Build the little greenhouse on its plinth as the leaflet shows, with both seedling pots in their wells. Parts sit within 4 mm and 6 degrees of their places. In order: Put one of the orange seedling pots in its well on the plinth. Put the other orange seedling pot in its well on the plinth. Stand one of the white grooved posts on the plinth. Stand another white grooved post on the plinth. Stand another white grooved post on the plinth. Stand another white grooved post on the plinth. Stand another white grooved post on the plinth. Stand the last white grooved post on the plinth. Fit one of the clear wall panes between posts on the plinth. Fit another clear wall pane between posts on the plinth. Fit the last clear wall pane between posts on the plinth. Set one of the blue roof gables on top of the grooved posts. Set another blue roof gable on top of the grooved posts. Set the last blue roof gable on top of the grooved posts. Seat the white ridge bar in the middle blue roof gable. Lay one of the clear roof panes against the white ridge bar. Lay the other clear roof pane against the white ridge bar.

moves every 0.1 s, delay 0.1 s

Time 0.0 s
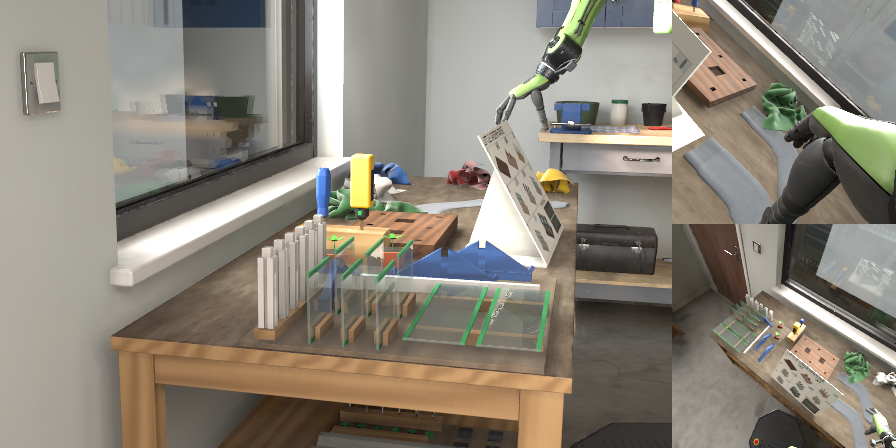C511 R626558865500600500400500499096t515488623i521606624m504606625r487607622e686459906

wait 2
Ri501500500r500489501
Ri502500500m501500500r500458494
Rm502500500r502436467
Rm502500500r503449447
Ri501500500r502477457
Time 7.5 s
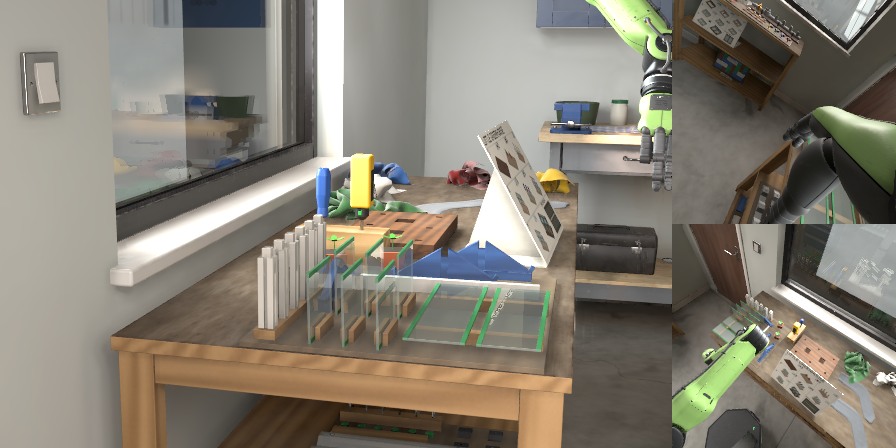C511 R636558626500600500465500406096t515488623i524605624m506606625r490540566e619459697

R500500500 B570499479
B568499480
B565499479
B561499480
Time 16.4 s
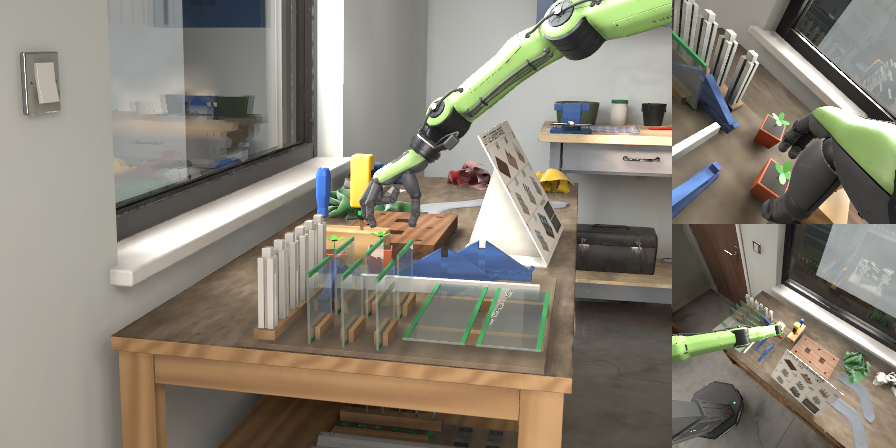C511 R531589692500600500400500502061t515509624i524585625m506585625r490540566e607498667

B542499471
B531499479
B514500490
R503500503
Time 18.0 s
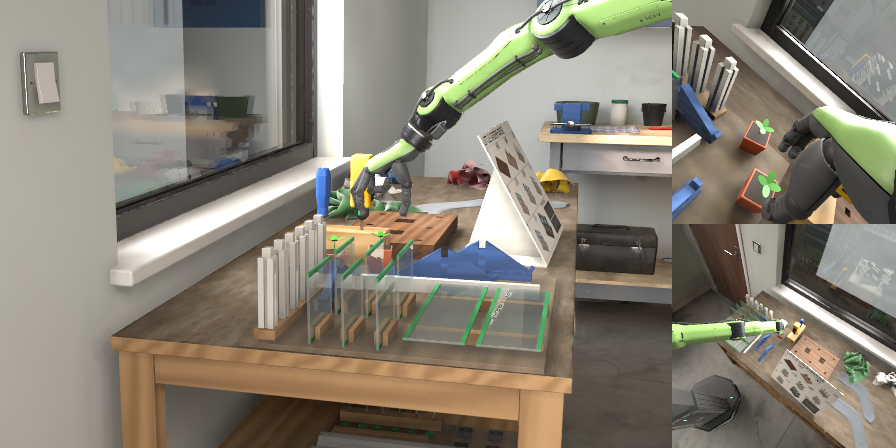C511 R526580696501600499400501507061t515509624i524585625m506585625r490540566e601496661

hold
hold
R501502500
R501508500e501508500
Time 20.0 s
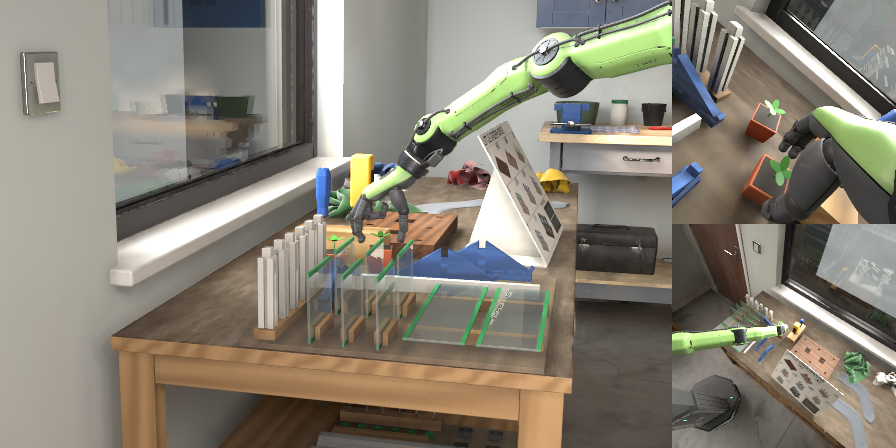C511 R526600696501600499400501507061t515509624i524585625m506585625r490540566e602518661

R499517500e500517500
R500508500
hold
hold
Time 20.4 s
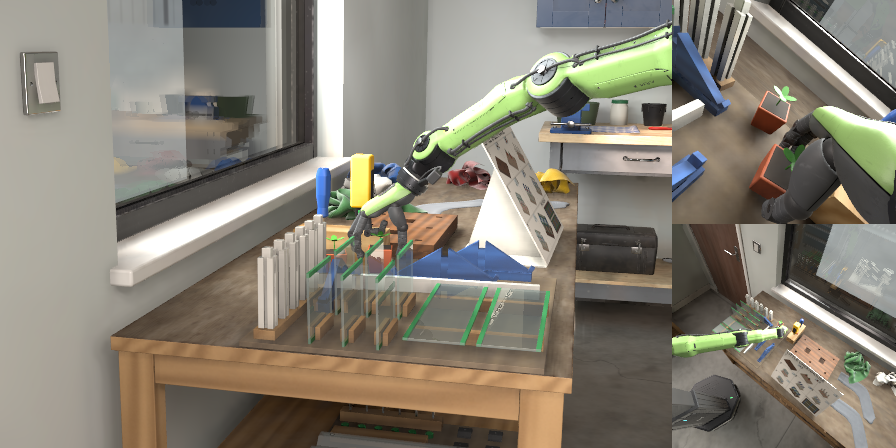C511 R526605696501600499400501507061t515509624i524585625m506585625r490540566e601522661

hold
hold
Rt500503500i500497500m500497500
Rt500505500i500495500m500495500
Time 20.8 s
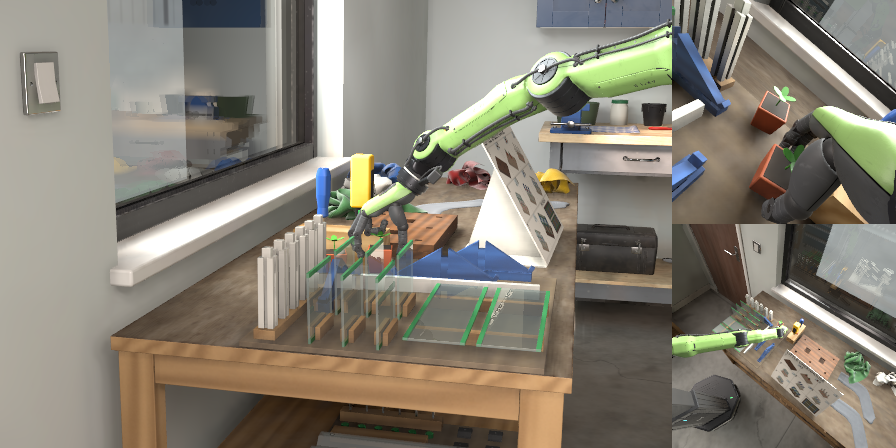C511 R526605696501600499400501507061t515509624i524585625m506585625r490540566e601522661

Rt500505500i500495500m500495500
Rt500505500i500495500m500495500
Rt500504500i500495500m500495500
Rt500504500i500495500m500495500
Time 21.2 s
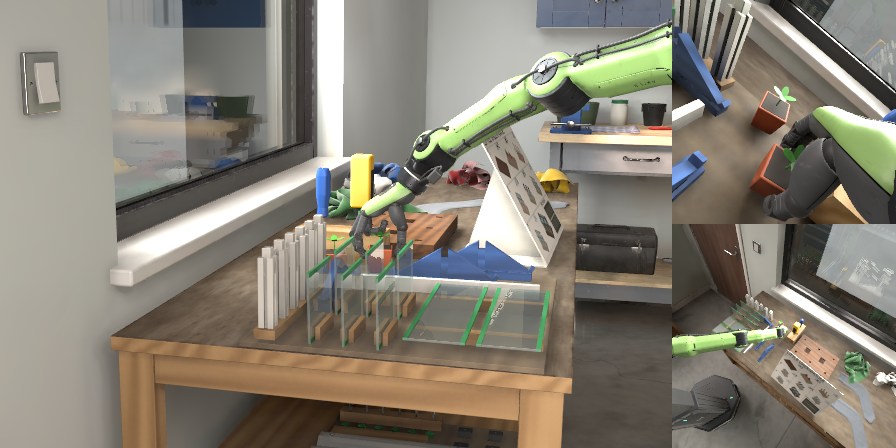C511 R526605696501600499400501507049t515515624i524579625m506578625r490540566e601522661

Rt500504500i500495500m500495500
Rt500504500i500495500m500495500
Rt500501500i500499500m500499500
Rt500506499i500498499m500498499r500500499
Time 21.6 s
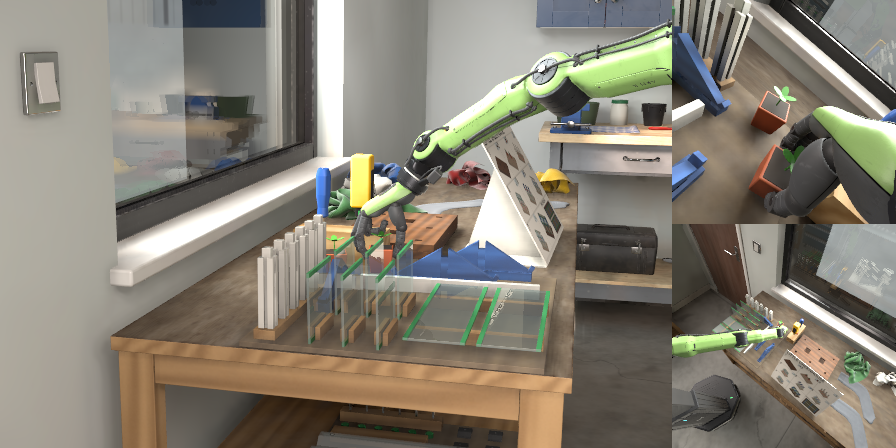C511 R526605696501600499400501507043t515516625i524574626m506574626r490540566e601522661

Rt500510498i500497499m500497498r500500497
hold
Ri499495500m500495499r500500497
Rt501508499r500500497
hold
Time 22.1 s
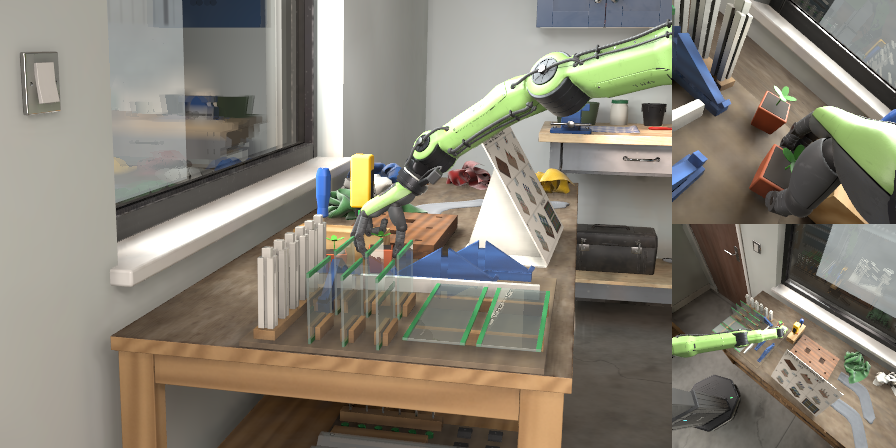C511 R526605696501600499400501507041t515518624i524574625m506574625r490540563e602522661

Rr500500497
R500498500
R500494500r500501497e500494500
R500488500e501487500
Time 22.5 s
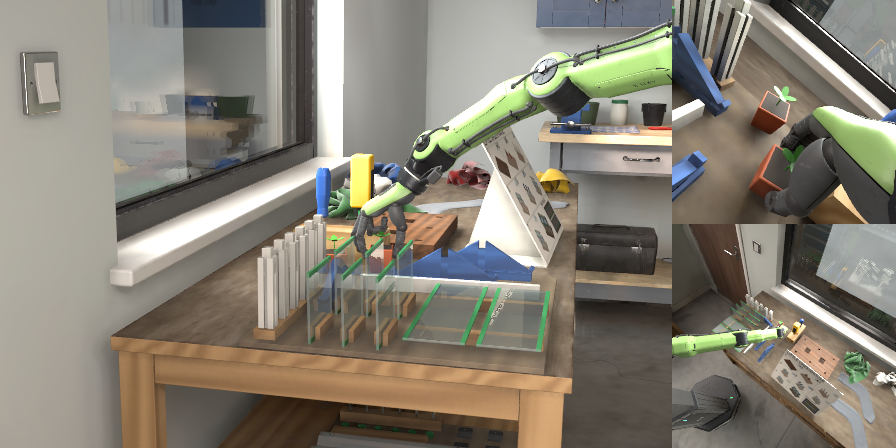C511 R526605696501600499400501507041t515518624i523574626m506574625r490540560e601521661

R501482499e500482500
R501478499r500501498e500479500
R501474499e499477500
R501473500e499477499
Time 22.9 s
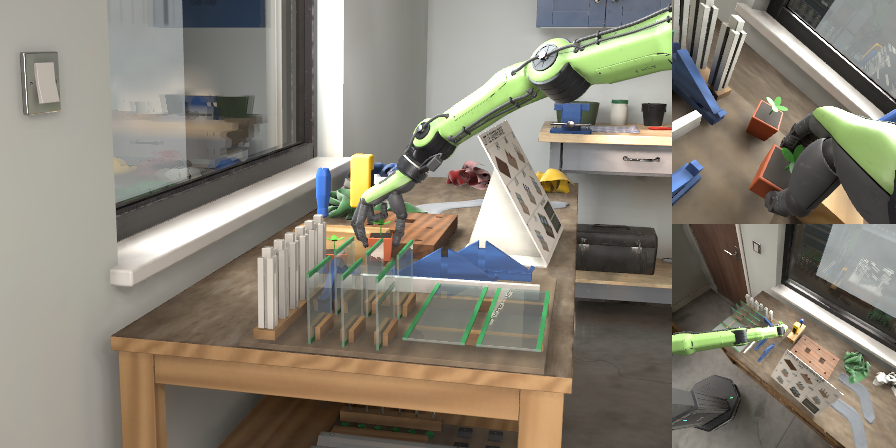C511 R526597696501600499400501507041t515518624i523574626m506574625r490542557e601512661

R501474500e499477500
R501476499e500478500
R501476499e500478500
R501476499e500478500
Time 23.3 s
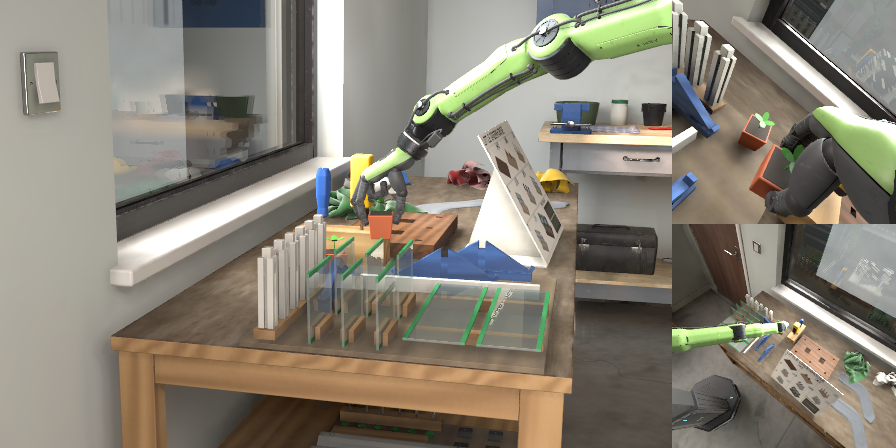C511 R525586697501600499400501506041t515518624i523574626m506574625r490542556e601502661

R501476499e500478500
R501476499e500478500
R501477499e500478500
R501477499501500501500e500478500
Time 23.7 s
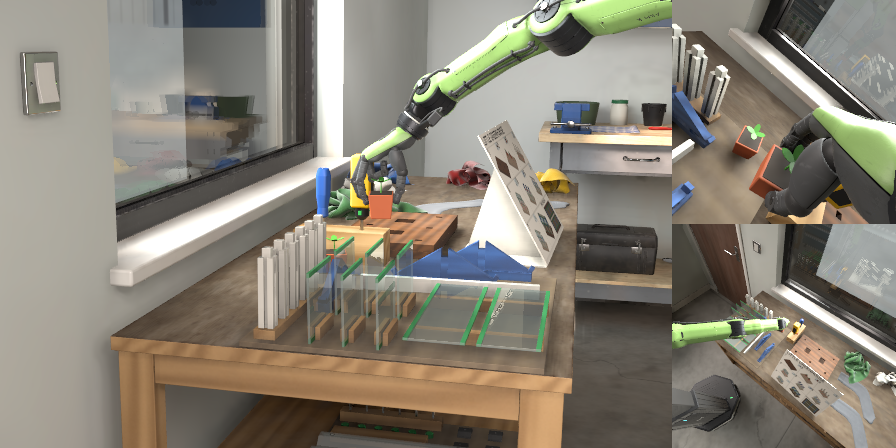C511 R525577697501600499400501506041t515518624i523574626m506574625r490542556e601495661

R501476499e500478500
R501475499e500477500
R502475499e500477500
R502477499e500478500
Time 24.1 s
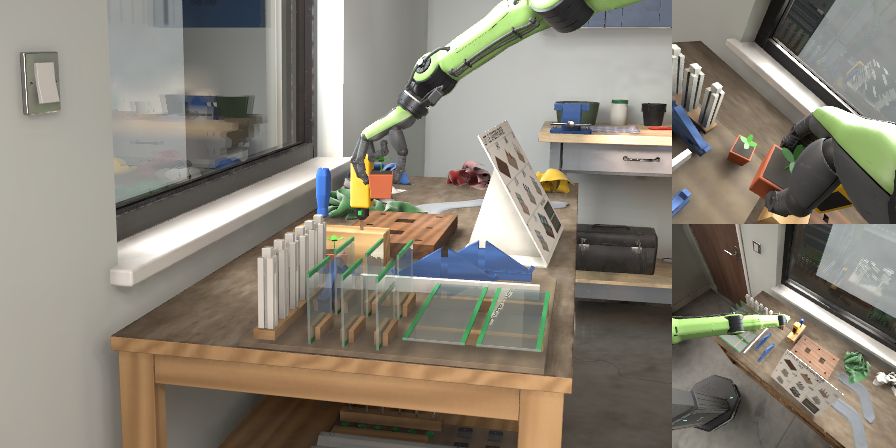C511 R525566697501600499400501506041t515518624i523574626m506574625r490542556e601482661

R502477499e500478500
R501476499e500478500
R501477499e500478500
R501481499e501479500
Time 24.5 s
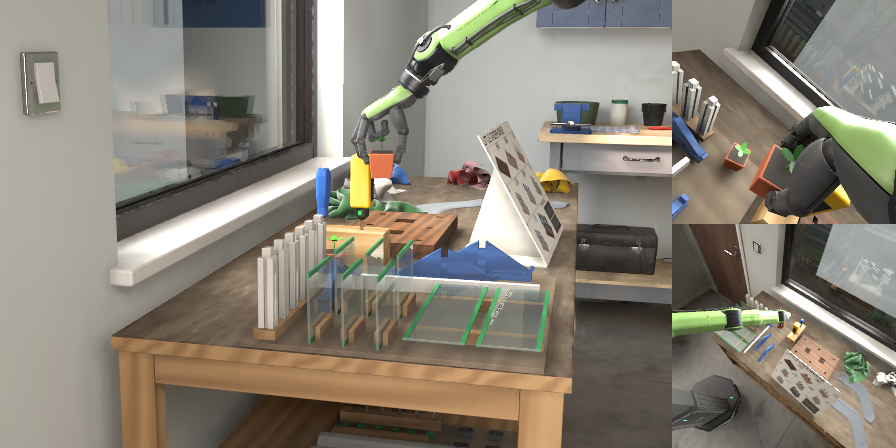C511 R525556697501600499400501506041t515518624i523574626m506574625r490542556e601472661

R501487499e501484501
R501492499e501491500
hold
hold
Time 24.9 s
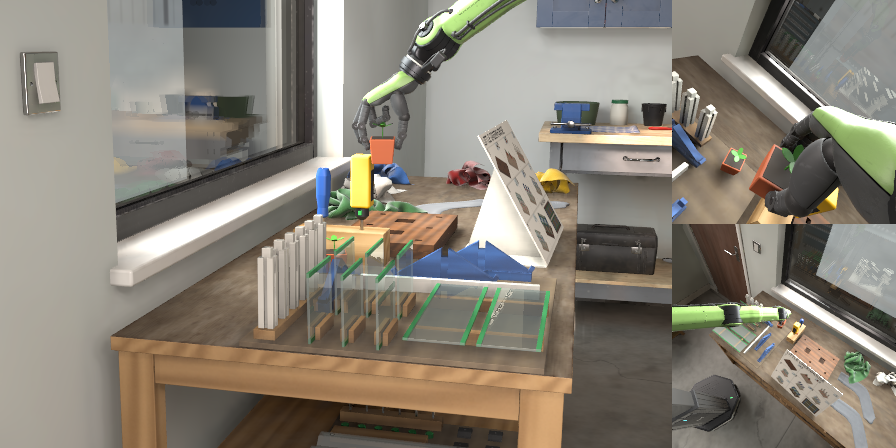C511 R526551696500600500400500506041t515518624i523574626m506574625r490542556e602468661

hold
hold
hold
B499500501
B496500503
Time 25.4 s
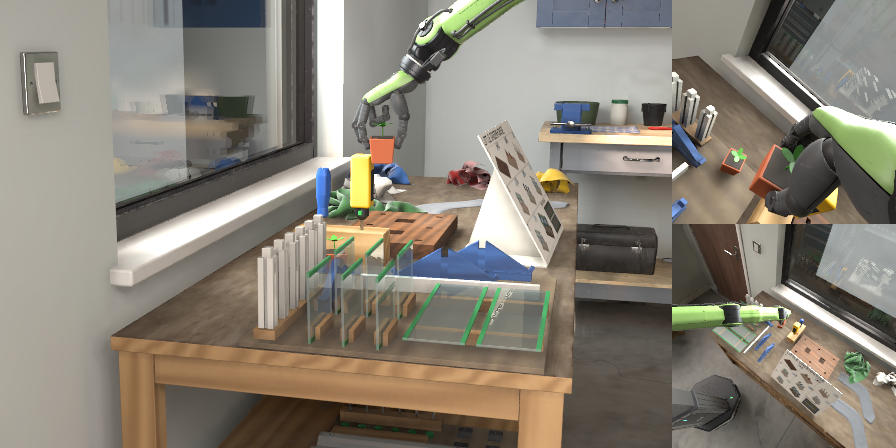C511 R526551696500600500400500506041t515518624i523574626m506574625r490542556e602468661

B491500506
B486500510
B480500513
B474500517
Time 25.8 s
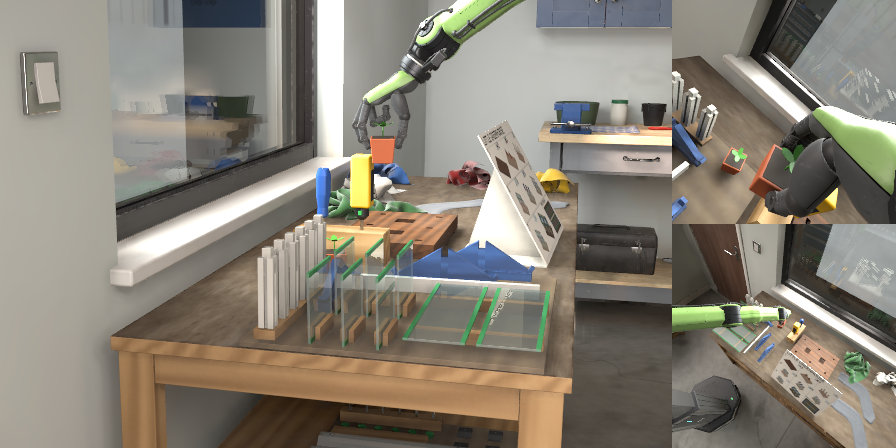C511 R526551696501600500400501505041t515518624i523574626m506574625r490542556e603468663

R501499501 B469499521
R500499500 B465499525
B460499526
B456499527
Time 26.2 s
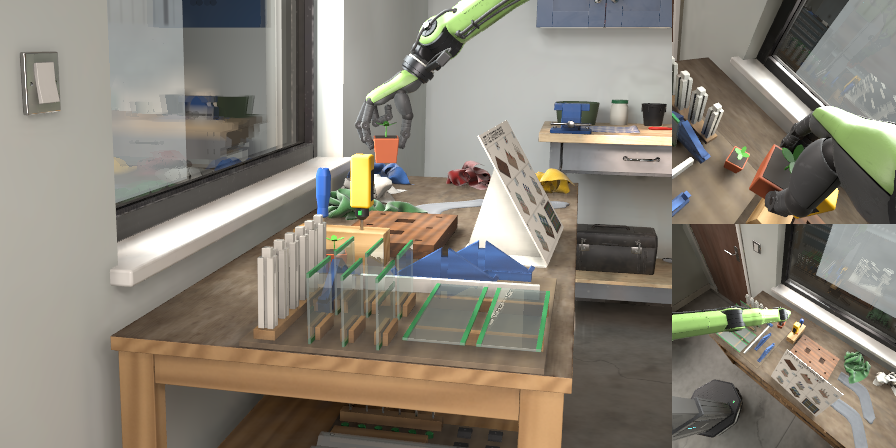C511 R528551697500600500400500498041t515518624i523574626m506574625r490542556e607468669

B451498531
B447498533
B443498534
B440498536
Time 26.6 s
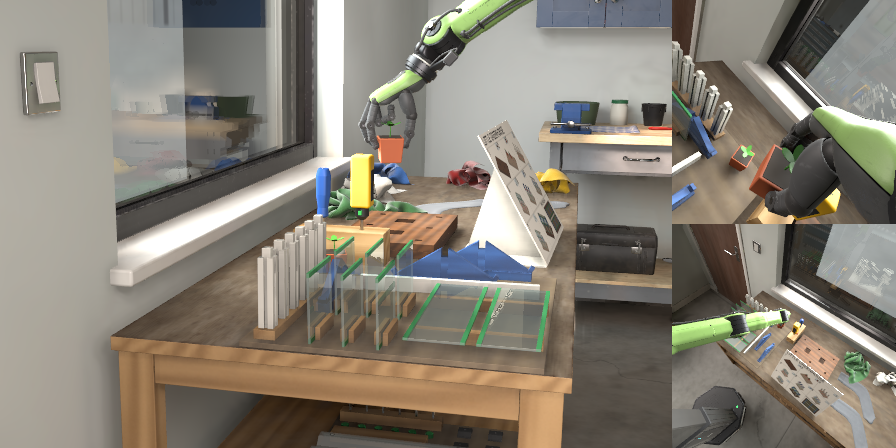C511 R530551697500600500401500489041t515518624i523574626m506574625r490542556e612468678

B437498540
B433497541
B431497543
B429497543
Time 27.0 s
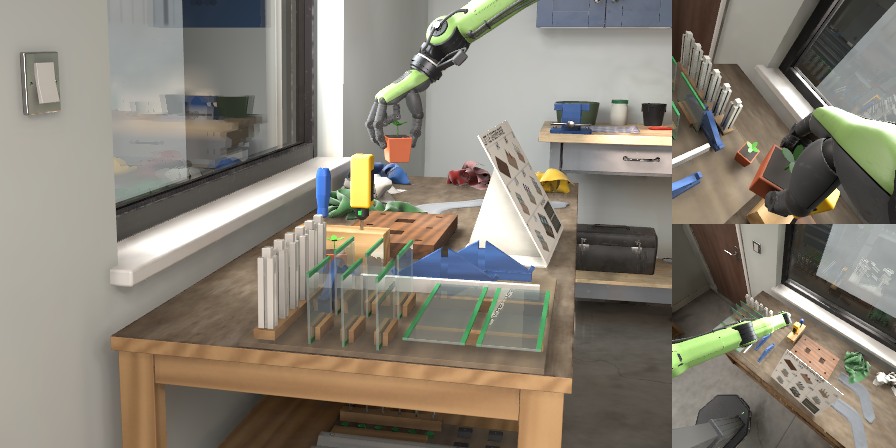C511 R534551699500600500403500477041t515518624i523574626m506574625r490542556e617468690

B428497543
R500500500 B427497545
B425496546
B425496547
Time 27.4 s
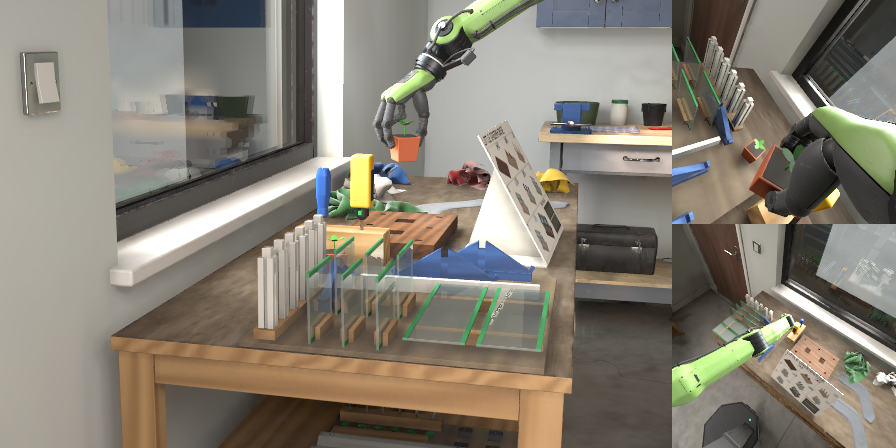C511 R537551702500600500407500464041t515518624i523574626m506574625r490542556e621468703

B425496546
B425497544
B425497544
B427497545
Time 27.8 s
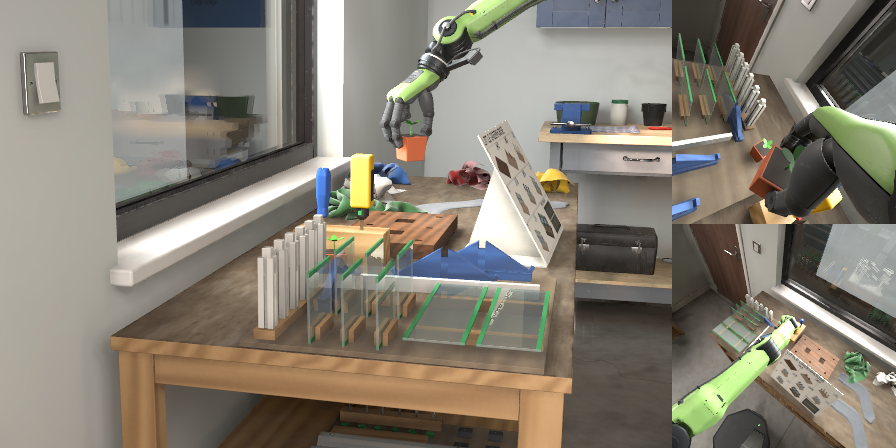C511 R540551705500600500413500451041t515518624i523574626m506574625r490542556e623468719

B429496545
B430497543
B432497541
B435497539
